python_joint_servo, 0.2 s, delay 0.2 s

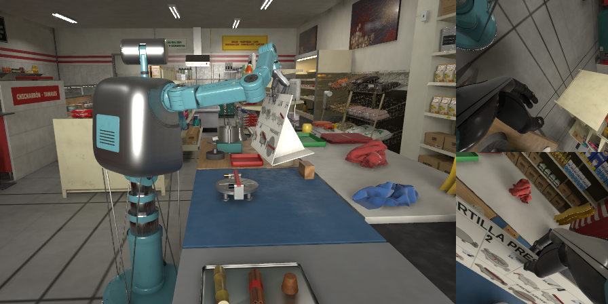R joints 109 67 -69 90 -106 115 -117, 458 -457 408, -18 21 -96, 65 -71 -28, 0, tips 14 40 124, 24 51 125, 6 52 125. L joints 101 -1 -124 120 81 -113 -15, 347 179 191, 64 76 1, 22 -19 96, 29, tips 15 -25 124, 24 -69 125, 6 -69 126. Torso joints 330. Base. Camera -842 -1231 504, 75 62 -23, 63 -77 -1
right.servo_j([1.904, 1.175, -1.201, 1.577, -1.850, 2.004, -2.050])
right.gripper.move(0.000)
right.move_thumb(0.014, 0.040, 0.124)
right.move_index(0.024, 0.051, 0.125)
right.move_middle(0.006, 0.052, 0.125)
left.servo_j([1.770, -0.023, -2.170, 2.093, 1.417, -1.967, -0.266])
left.gripper.move(0.029)
left.move_thumb(0.015, -0.025, 0.124)
left.move_index(0.024, -0.069, 0.125)
left.move_middle(0.006, -0.069, 0.126)
torso.move(0.330)
base.move(0.000, 0.000, 0.000)

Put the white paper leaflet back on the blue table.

right.servo_j([1.848, 1.241, -1.207, 1.615, -1.850, 1.950, -1.996])
right.move_thumb(0.020, 0.076, 0.104)
right.move_index(0.018, 0.032, 0.115)
right.move_middle(0.005, 0.034, 0.113)
left.servo_j([1.770, -0.023, -2.171, 2.094, 1.417, -1.967, -0.265])
left.gripper.move(0.030)
